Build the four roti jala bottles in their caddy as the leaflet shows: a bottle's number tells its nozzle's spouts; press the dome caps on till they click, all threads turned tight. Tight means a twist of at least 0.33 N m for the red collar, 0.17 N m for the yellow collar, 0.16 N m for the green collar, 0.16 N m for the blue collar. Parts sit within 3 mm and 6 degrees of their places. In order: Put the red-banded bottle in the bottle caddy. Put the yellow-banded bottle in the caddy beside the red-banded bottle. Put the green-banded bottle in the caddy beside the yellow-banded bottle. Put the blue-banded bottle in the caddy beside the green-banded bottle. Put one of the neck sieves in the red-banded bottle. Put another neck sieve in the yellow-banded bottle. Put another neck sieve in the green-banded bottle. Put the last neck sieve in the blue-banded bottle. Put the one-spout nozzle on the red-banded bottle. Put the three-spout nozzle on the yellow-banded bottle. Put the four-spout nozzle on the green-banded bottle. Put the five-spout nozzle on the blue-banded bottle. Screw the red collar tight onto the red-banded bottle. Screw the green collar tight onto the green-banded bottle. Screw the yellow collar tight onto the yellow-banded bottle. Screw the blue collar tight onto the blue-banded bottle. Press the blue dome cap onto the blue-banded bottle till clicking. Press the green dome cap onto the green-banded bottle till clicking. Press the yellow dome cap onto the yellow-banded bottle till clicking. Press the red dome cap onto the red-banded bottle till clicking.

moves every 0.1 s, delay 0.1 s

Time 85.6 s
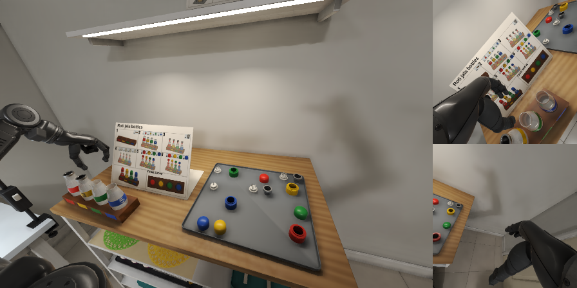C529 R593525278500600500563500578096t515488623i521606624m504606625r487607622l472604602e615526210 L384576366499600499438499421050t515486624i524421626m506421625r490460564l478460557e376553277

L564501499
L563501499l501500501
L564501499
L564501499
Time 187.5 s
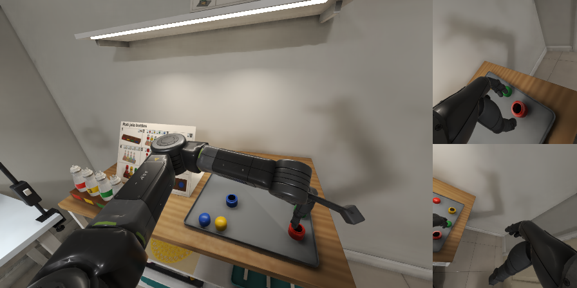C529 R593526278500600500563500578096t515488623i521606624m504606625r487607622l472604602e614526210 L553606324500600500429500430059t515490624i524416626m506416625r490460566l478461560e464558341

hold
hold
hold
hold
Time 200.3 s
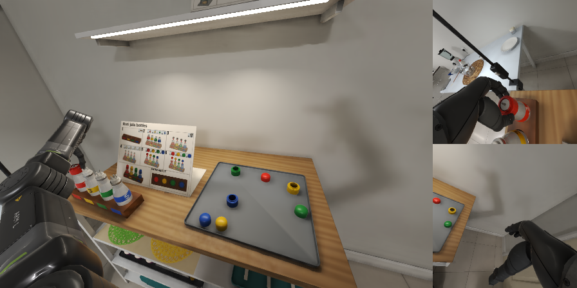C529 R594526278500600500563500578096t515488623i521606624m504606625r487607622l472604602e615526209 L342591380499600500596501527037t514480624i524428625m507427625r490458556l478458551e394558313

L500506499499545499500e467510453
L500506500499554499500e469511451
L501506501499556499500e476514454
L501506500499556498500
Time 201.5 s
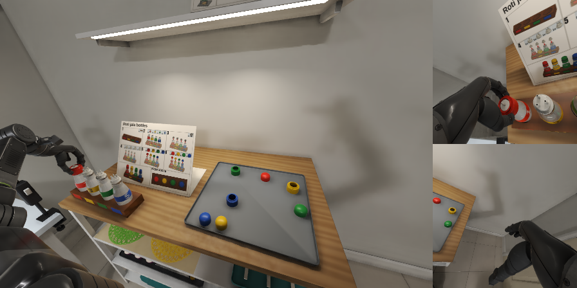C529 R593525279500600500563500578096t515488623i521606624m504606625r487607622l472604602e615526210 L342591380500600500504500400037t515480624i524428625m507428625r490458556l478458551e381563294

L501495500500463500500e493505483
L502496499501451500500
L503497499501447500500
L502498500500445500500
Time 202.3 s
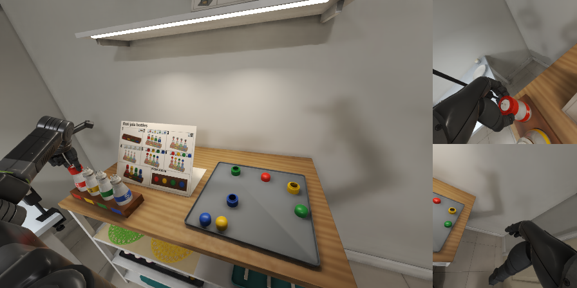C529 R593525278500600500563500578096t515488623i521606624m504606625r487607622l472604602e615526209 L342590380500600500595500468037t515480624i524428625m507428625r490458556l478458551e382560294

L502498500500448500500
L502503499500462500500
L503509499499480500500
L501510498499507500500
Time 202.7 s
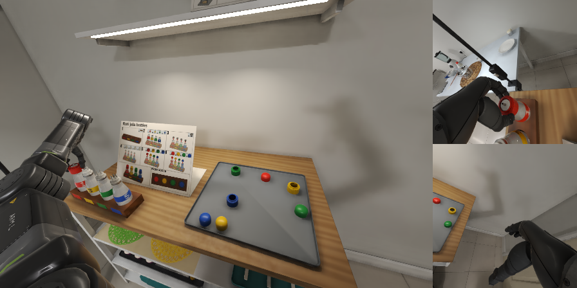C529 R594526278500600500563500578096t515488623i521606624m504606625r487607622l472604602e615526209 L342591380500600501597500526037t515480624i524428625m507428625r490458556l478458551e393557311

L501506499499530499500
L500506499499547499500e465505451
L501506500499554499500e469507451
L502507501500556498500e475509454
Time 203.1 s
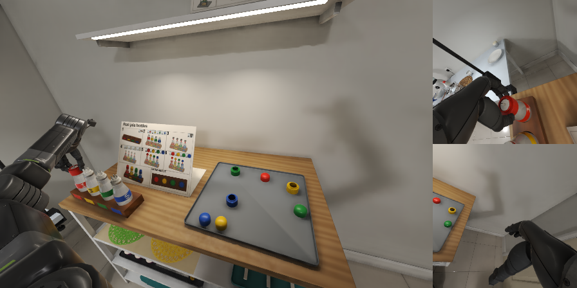C529 R593526279500600500563500578096t515488623i521606624m504606625r487607622l472604602e615527211 L342592380499600500599501487037t515480624i524428625m507428625r490458556l478458551e386558304

L502506501500557498500e482509463
L502506501500556499500e488511471
L501506501500556499500e494511483
L501506500500554499500e499510496
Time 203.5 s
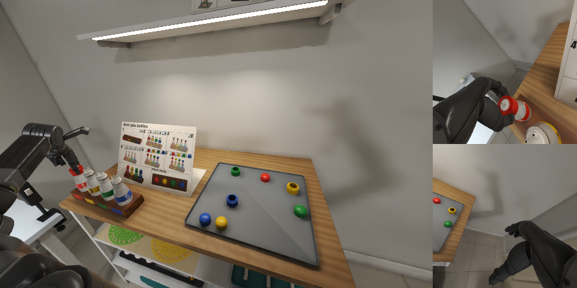C529 R593526279500600500563500578096t515488623i521606624m504606625r487607622l472604602e615526211 L342592381499600500566500425037t515480624i524428625m507428625r490458556l478458551e379561290

L500506501500553499500e504506511
L501506501500546500500
L501506501500530500500
hold
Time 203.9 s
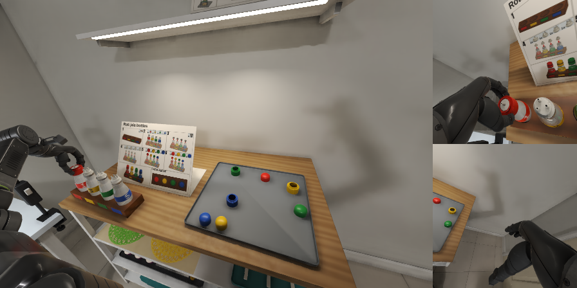C529 R593526279500600500563500578096t515488623i521606624m504606625r487607622l472604602e615526211 L342592381500600500508500400037t515480624i524429625m507428625r490458556l478458551e380563292

hold
L500506501500501500500
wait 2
L500500501
L500495501499497500500
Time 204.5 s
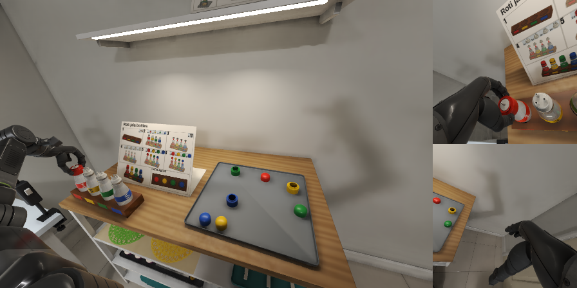C529 R593526279500600500563500578096t515488623i521606624m504606625r487607622l472604602e615526211 L342592381500600501503501400037t515481624i524429625m507428625r490458556l478458551e381563294

L500495501500482500500
L501496500500465500500
L502497498501452500500
L503497499501447500500e497493494
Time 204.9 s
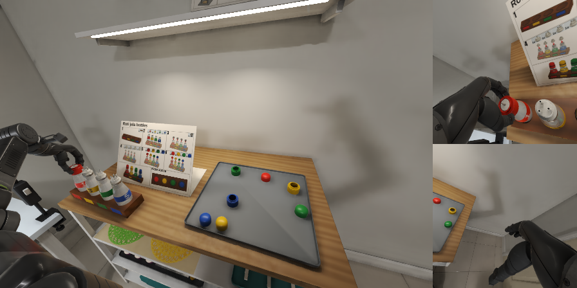C529 R593526278500600500563500578096t515488623i521606624m504606625r487607622l472604602e615526209 L342591380500600499523499403037t515480624i524429625m507428625r490458556l478458551e380562289

L502497500501446500500
L501498501500445500500
L501499501500445500500
L501499501500444500500
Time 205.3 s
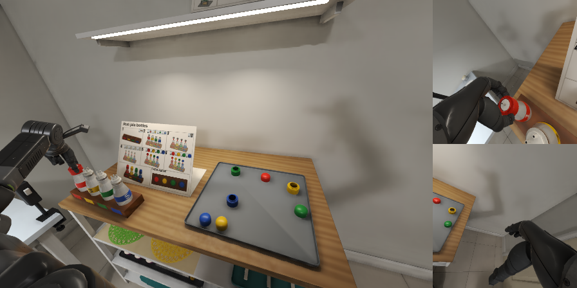C529 R594526278500600500563500578096t515488623i521606624m504606625r487607622l472604602e615526210 L342591380500600500580500440037t515480624i524429625m507428625r490458556l478458551e380559290

L502498500500445500500
L502498500500447500500
L503503500500461500500
L503510499499480500500
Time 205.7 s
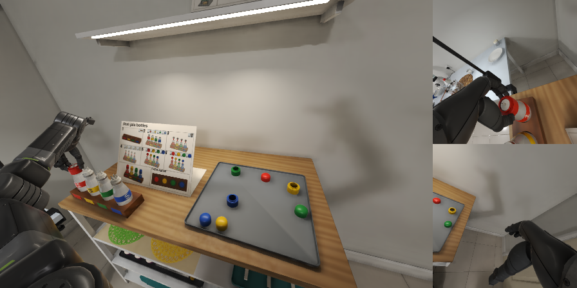C529 R594526278500600500563500578096t515488623i521606624m504606625r487607622l472604602e615526209 L342590380500600501600500507037t515480624i524429625m507428625r490458556l478458551e389557306

L501509498499508500500
L501507499499532499500e475502465
L500507500499548499500e468503451
L501507500499555498500e471506450
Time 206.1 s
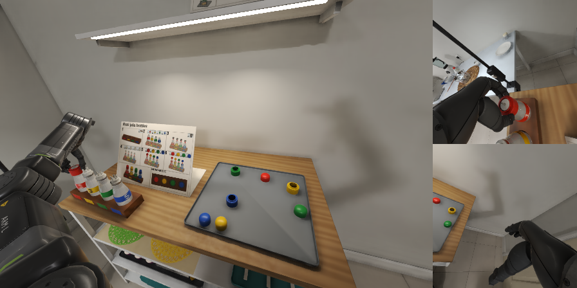C529 R593526279500600500563500578096t515488623i521606624m504606625r487607622l472604602e614526210 L342592380499600500600501508037t515480624i524429625m507428625r490458556l478458551e388557307

L501507500499558498500e476504455
L501507501500558499500e483508463
L501507501500556499500
L501507501500554499500
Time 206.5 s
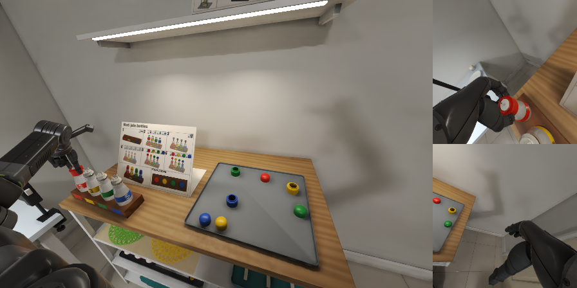C529 R593526279500600500563500578096t515488623i521606624m504606625r487607622l472604602e615527211 L342592381500600500580500440037t515481624i524429625m507428625r490458556l478458551e379559291

L500506501500552499500
L499506501500551499500
L500505501500547500500
L500500501500532500500
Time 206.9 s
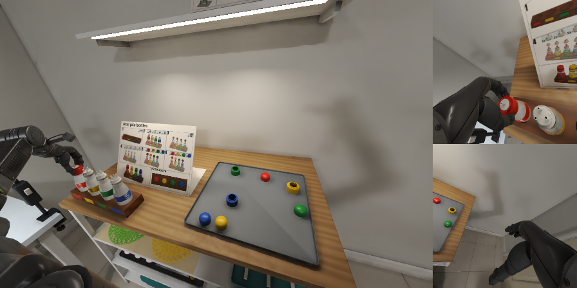C529 R593525279500600500563500578096t515488623i521606624m504606625r487607622l472604602e615526211 L342592380500600500525500403037t516481624i524429625m507428625r490458556l478458551e379561289

L501495501500511500500
L500495501500484500500
L501496499500464500500
L502497498501453500500e490498477
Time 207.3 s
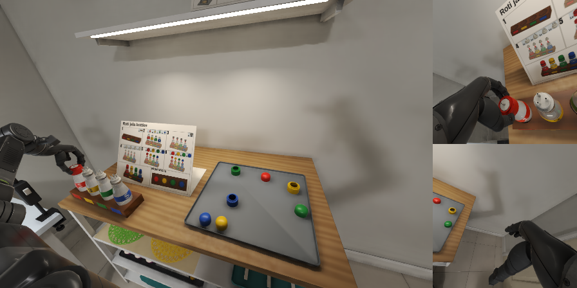C529 R593525278500600500563500578096t515488623i521606624m504606625r487607622l472604602e615526209 L342591380500600499505499400037t516480624i524429625m507428625r490458556l478458551e381560292

L503497499501449500500
L503498501501448500500t502467490
L502499501500445500500
L502499501501444500500e512495530
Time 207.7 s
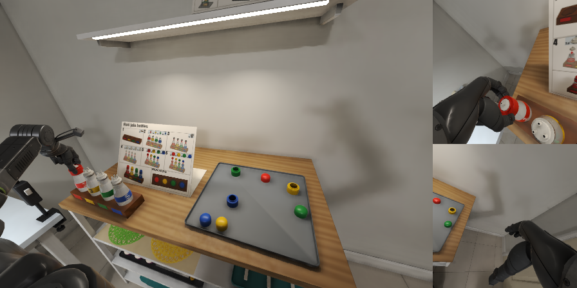C529 R594526279500600500563500578096t515488623i521606624m504606625r487607622l472604602e616527210 L343591380500600499564500423037t516480624i524429625m507428625r490458556l478458551e379559287

L501498501500442500500
L501498500500444500500
L501497501500445500500
L502502499500456500500
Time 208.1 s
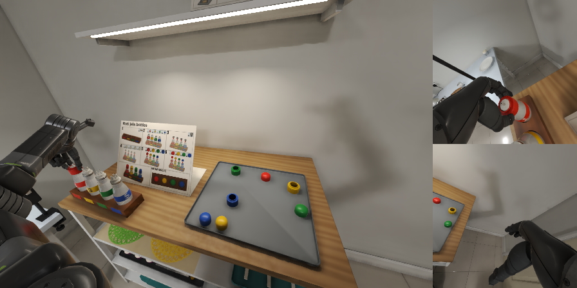C529 R593525278500600500563500578096t515488623i521606624m504606625r487607622l472604602e615526209 L342590380500600500599500485037t515480624i524429625m507428625r490458556l478458551e385556300

L504509499499475500500
L502510498499502500500
L501507499499528499500
L500507500499546499500t506467490i498517496m499517494
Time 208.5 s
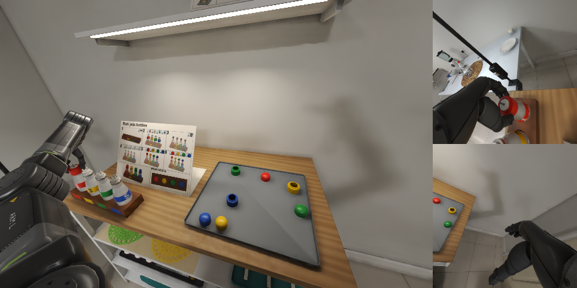C529 R593525278500600500563500578096t515488623i521606624m504606625r487607622l472604602e615526209 L342591380499600500598501522037t514480624i524429625m507427625r490458556l478458551e391557311

L501507500499555499500e469499447
L502507500499557498500
L502507501500558498500
L502507501500557499500
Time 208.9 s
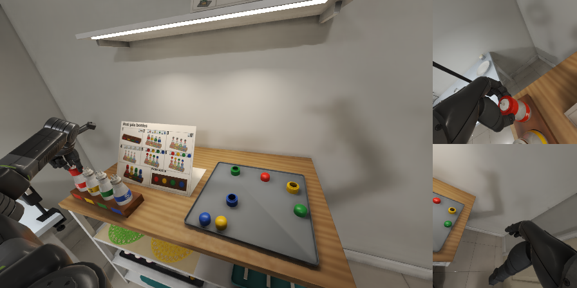C529 R593526279500600500563500578096t515488623i521606624m504606625r487607622l472604602e614526211 L342592380499600500591501459037t516480624i524429625m506428624r490458556l478458551e381556294

L501507501500555499500
L501507501500553500500
L501506501500552500500
L501506501500549500500
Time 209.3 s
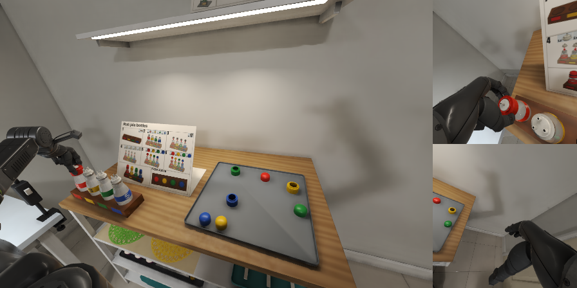C529 R593526279500600500563500578096t515488623i521606624m504606625r487607622l472604602e615526211 L342592380500600500543500410037t516481624i524429625m506428624r490458556l478458551e378559287

L501506502500534500500t502466490m500515496
L501506502500517500500
hold
hold
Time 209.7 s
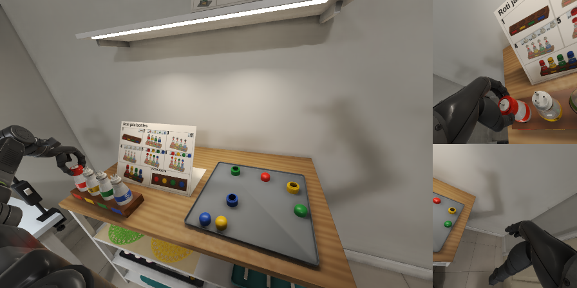C529 R593526279500600500563500578096t515488623i521606624m504606625r487607622l472604602e615526210 L342592380499600501498501400037t516481624i524429625m506428625r490458556l478458551e381560294

hold
L500500501
L500495501499498500500
L500495501500483500500
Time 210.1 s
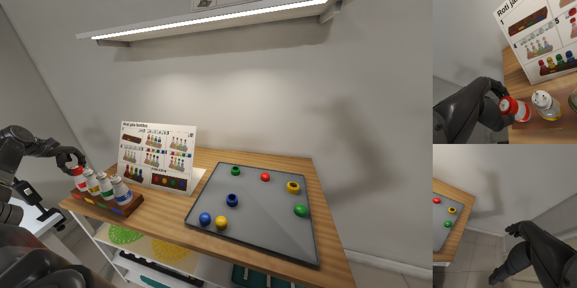C529 R593526279500600500563500578096t515488623i521606624m504606625r487607622l472604602e615526211 L342592380499600500498500400037t515481624i524429625m506428625r490458556l478458551e381560294

L501496500500467500500e491501478
L502497498501454500500t503467490m499517494e491500476
L503497499501450500500
L502498500501447500500e501492503
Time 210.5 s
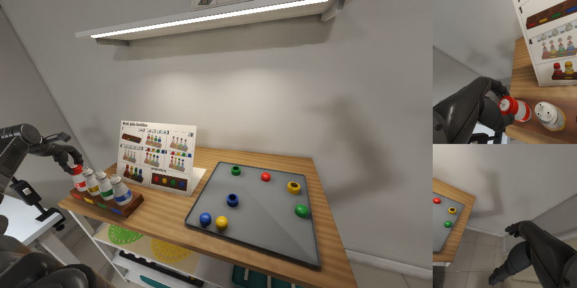C529 R593525278500600500563500578096t515488623i521606624m504606625r487607622l472604602e615526209 L342591379499600499533499406037t515480624i525428625m506427626r490458556l478458551e379559287

L502498501501444500500
L502499502501443500500
L501498501500442500500
L501498500500444500500
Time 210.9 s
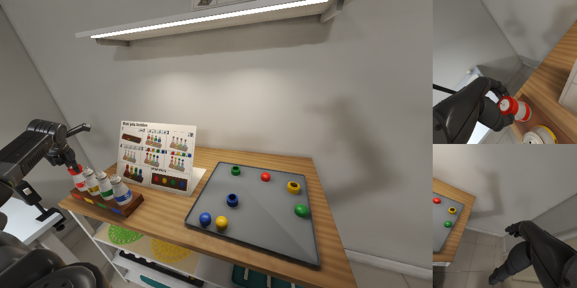C529 R593525278500600500563500578096t515488623i521606624m504606625r487607622l472604602e615526210 L342591380500600500587500450037t515480624i524428625m505428625r490458556l478458551e380556291

L501498500500446500500
L502500500500452500500
L504506499499468499500
L504511499499488499500
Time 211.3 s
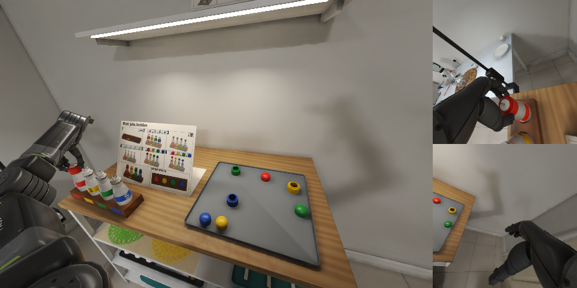C529 R593525278500600500563500578096t515488623i521606624m504606625r487607622l472604602e615526209 L342590380499600501599500517037t515480624i524428625m505428625r490458556l478458551e391556309

L501509498500514500500
L501507499500534499500e469494459
L501507499499548499500e465493449
L501507501499555498500e471497449
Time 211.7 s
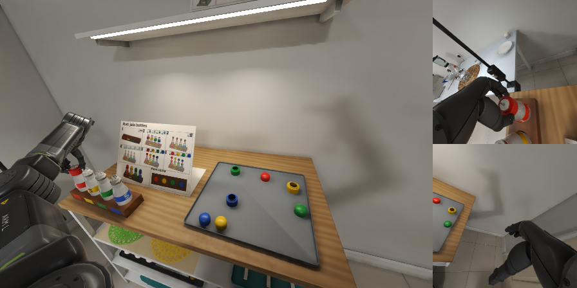C529 R593526278500600500563500578096t515488623i521606624m504606625r487607622l472604602e614526210 L341592380498600501599502510037t515480624i524429625m505428625r490458556l478458551e388556307

L502507500499558499500e475500454
L502507501499559499500
L502507501499558499500
L501507500499554499500
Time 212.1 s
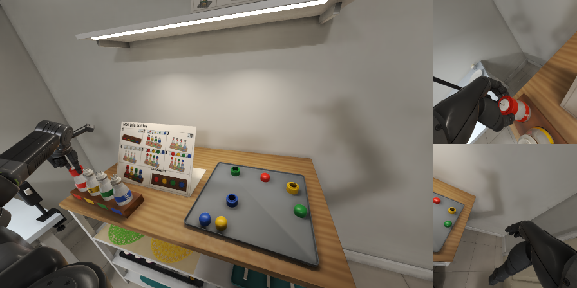C529 R593526279500600500563500578096t515488623i521606624m504606625r487607622l472604602e615526211 L342593381499600500581501442037t515480624i524429625m505428625r490458556l478458551e379556290

L501507500500552499500
L500507501500550499500
L500506501500548499500
L501501501500534500500
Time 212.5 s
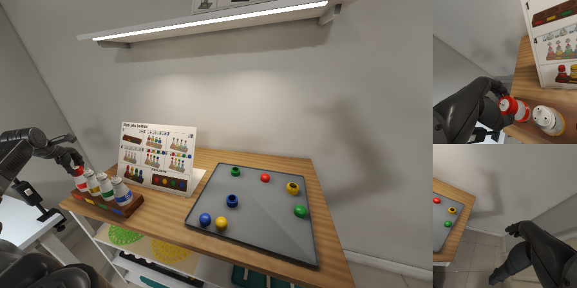C529 R594526279500600500563500578096t515488623i521606624m504606625r487607622l472604602e615527211 L342593381499600500526500404037t515480624i524429625m505428625r490458556l478458551e378559288

L501496501500515500500
L500495501500488500500
L501496500500467500500e491499481
L502497498500454500500
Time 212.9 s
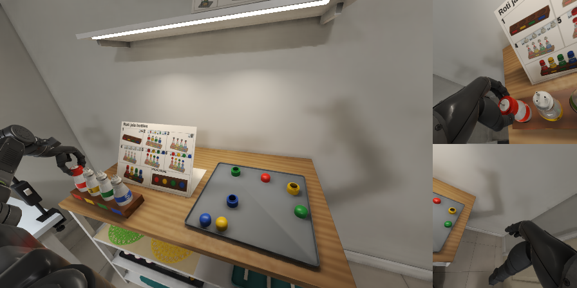C529 R594526279500600500563500578096t515488623i521606624m504606625r487607622l472604602e615526210 L342592380499600500503500400037t515480624i524429625m505428625r490458556l478458551e381559292

L503497499501450500500
L502497500501448500500
L502498501501446500500
L501499502501443500500
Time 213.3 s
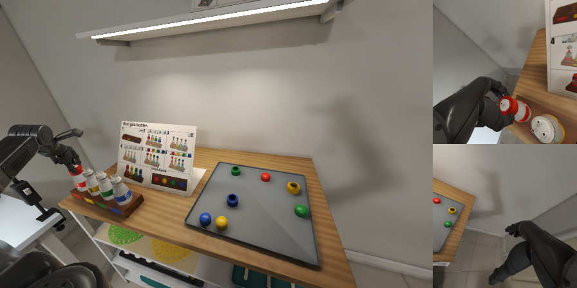C529 R594525278500600500563500578096t515488623i521606624m504606625r487607622l472604602e615526210 L342591380500600499561500421037t515480624i524429625m505428625r490458556l478458551e378555286

L501499501500442500500
L501498501500443500500
L502498500500446500500
L502499500500451500500
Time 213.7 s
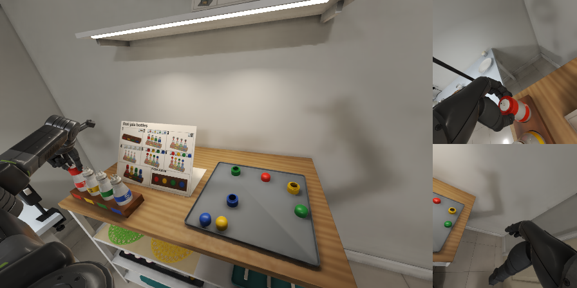C529 R594526278500600500563500578096t515488623i521606624m504606625r487607622l472604602e615526210 L342591380500600500599500483037t515480624i524429625m505428625r490458556l478458551e384553298

L503506499499467500500
L504512498499486499500
L501510498500512500500
L501507499500534499500e469489459
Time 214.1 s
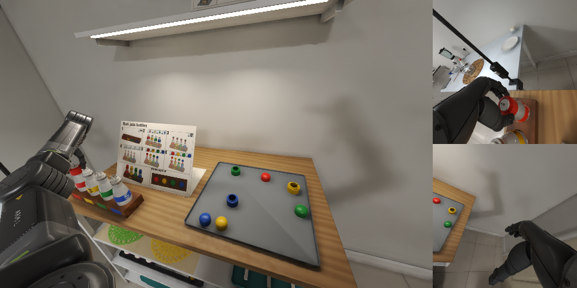C529 R594526278500600500563500578096t515488623i521606624m504606625r487607622l472604602e615526209 L342592380499600500596501529037t515480624i524429625m505428625r490458556l478458551e394557313

L501507499499549498500
L502508500499555498500
L502507500499558498500e477499452
L503507501499559499500e483507462
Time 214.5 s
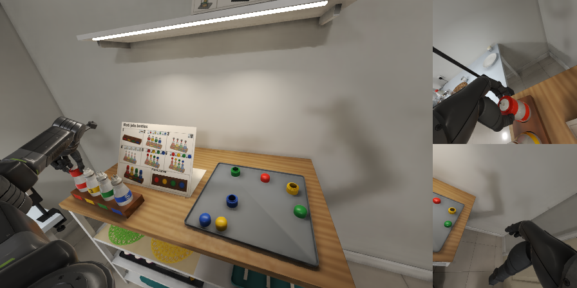C529 R593526279500600500563500578096t515488623i521606624m504606625r487607622l472604602e615527211 L342593381499600500597501476037t515480624i524429625m505428625r490458556l478458551e383553298

L502507501499557499500e489513473
L502507501499555499500
L501507501500552499500
L501507501500550499500
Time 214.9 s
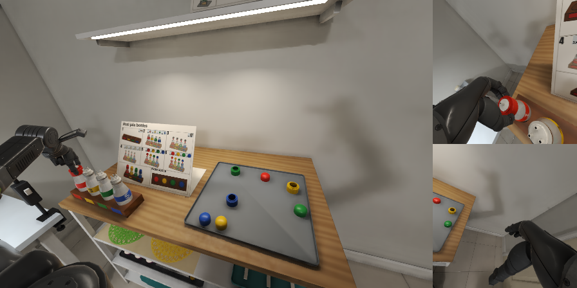C529 R593525279500600500563500578096t515488623i521606624m504606625r487607622l472604602e615526211 L342592380499600500556500417037t515480624i524429625m505428625r490458556l478458551e378555286

L501506501500548500500
L501506501500534500500
L501506501500517500500
hold
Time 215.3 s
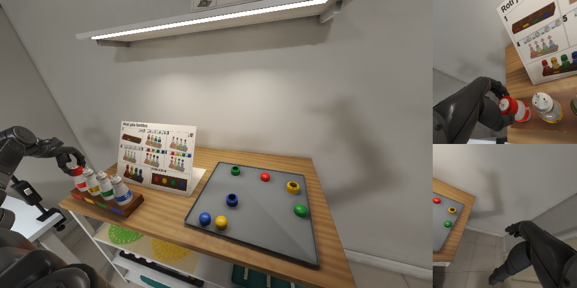C529 R593526279500600500563500578096t515488623i521606624m504606625r487607622l472604602e615526211 L342592380499600501501501400037t515480624i524429625m505428625r490458556l478458551e380559292

hold
hold
L500500501
L500495501499497500500
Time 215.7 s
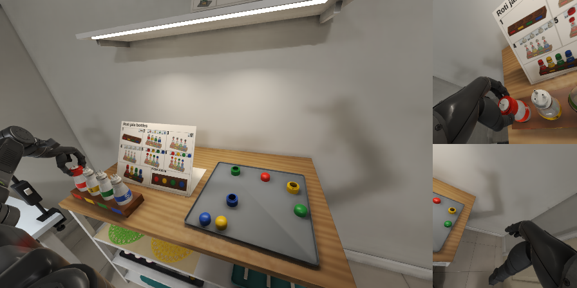C529 R593526279500600500563500578096t515488623i521606624m504606625r487607622l472604602e615526211 L342592380499600501497501400037t515480624i524429625m505428625r490458556l478458551e380559293

L500495502499482500500
L501496501500466500500
L503496499501454500500
L503497498501452500500e496489488
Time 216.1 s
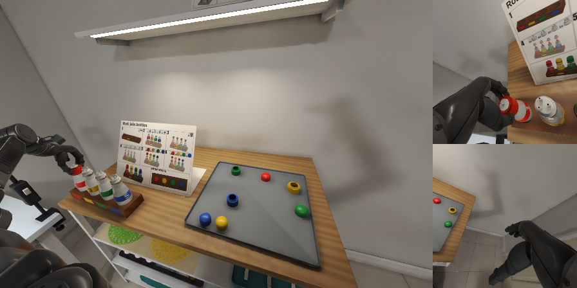C529 R593525278500600500563500578096t515488623i521606624m504606625r487607622l472604602e615526209 L342591380499600499518499402037t515480624i524429625m505428625r490458556l478458551e380557288

L502498500501450500500
L501499501501449500500
L501499501501448500500
L502499501501448500500
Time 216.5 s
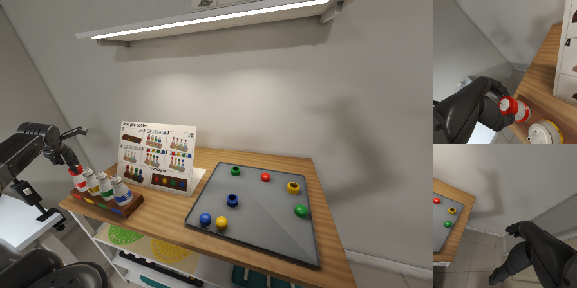C529 R594526278500600500563500578096t515488623i521606624m504606625r487607622l472604602e615526210 L342591380500600499573500432037t515480624i524429625m505428625r490458556l478458551e379553287

L502498500500448500500
L502498500500449500500
L502504500499463500500
L502511499499481499500
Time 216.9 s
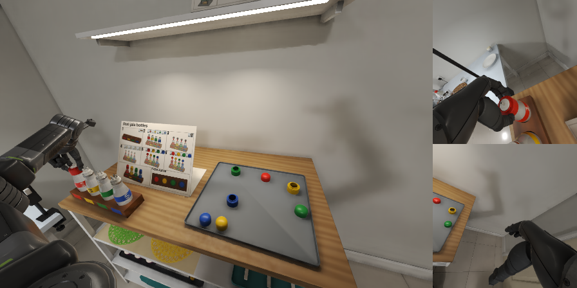C529 R594526278500600500563500578096t515488623i521606624m504606625r487607622l472604602e615526210 L342591380499600500600501492037t515480624i524429625m505428625r490458556l478458551e385553301

L501513498
L502513499500500499500
L501513501500515499500
L501513503499534499500e481492468
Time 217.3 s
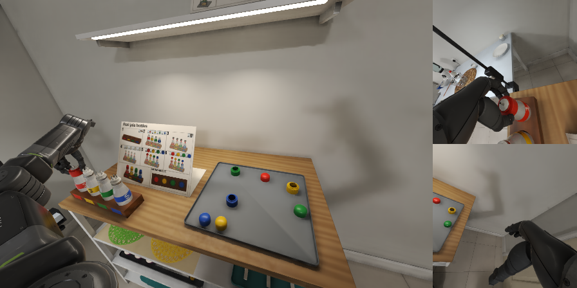C529 R593526279500600500563500578096t515488623i521606624m504606625r487607622l472604602e614526211 L342593380499600501600501509037t514480624i524429625m505428625r490458556l478458551e387554307

L501512502498548499500e477492455
L501513502498552499500e480498458
L501513501499553499500
L501513502499553499500
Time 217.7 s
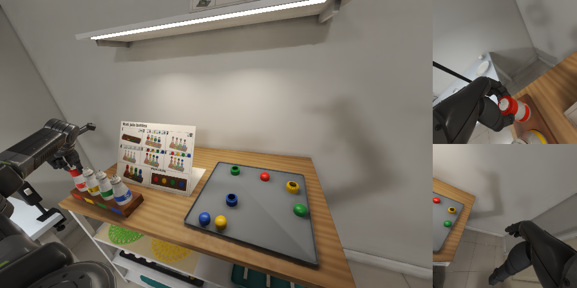C529 R593526279500600500563500578096t515488623i521606624m504606625r487607622l472604602e614526211 L341592380499600500591501459037t515480624i524429625m505428625r490458556l478458551e380551293

L501513501499552499500
L501513502499551499500
L500512502499550500500
L500512502499550500500
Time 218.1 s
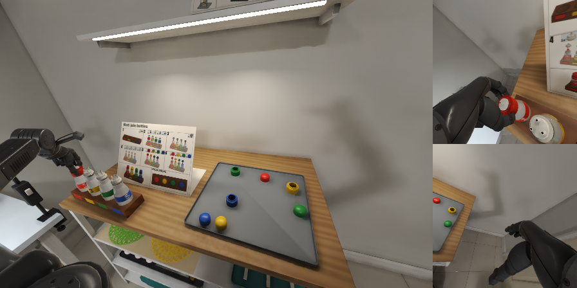C529 R593526279500600500563500578096t515488623i521606624m504606625r487607622l472604602e614527211 L342593381500600501547501412037t517480624i524429625m505429624r490458556l478458551e377554286

L501512502499540500500
L501512502499524500500
hold
L500512501
